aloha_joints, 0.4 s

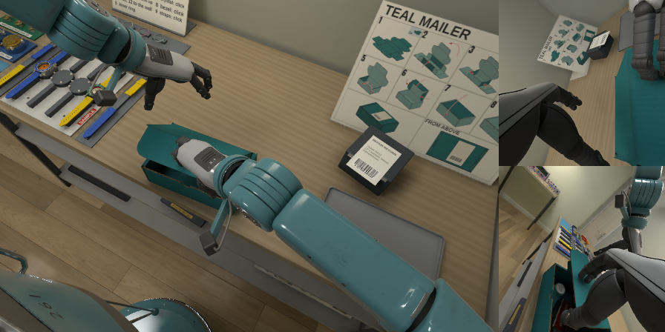R joints 73 53 -84 128 60 -36 11, 395 -57 165, 16 25 -96, 34 90 29, 62, tips 15 8 125, 21 85 125, 4 85 125. L joints 134 9 -147 105 63 -17 70, 518 56 193, 13 13 -98, -71 70 -1, 96, tips 15 13 123, 21 -104 125, 4 -106 126. Torso joints 359. Base. Camera 184 -244 652, 48 20 -86, 43 -90 4
[2.342, 0.157, -2.561, 1.841, 1.106, -0.300, 1.228, 1.00, 0.015, 0.013, 0.123, 0.021, -0.104, 0.125, 0.004, -0.106, 0.126, 1.275, 0.927, -1.464, 2.238, 1.051, -0.632, 0.193, 0.64, 0.015, 0.008, 0.125, 0.021, 0.085, 0.125, 0.004, 0.085, 0.125, 0.359, 0.000, 0.000, 0.000]

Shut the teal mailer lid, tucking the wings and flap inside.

[2.175, 0.119, -2.375, 1.576, 1.787, -0.596, 0.338, 1.00, 0.015, 0.012, 0.123, 0.021, -0.105, 0.125, 0.004, -0.106, 0.126, 1.275, 0.927, -1.465, 2.237, 1.052, -0.632, 0.192, 0.64, 0.015, 0.009, 0.124, 0.021, 0.085, 0.125, 0.004, 0.084, 0.126, 0.360, 0.000, 0.000, 0.000]
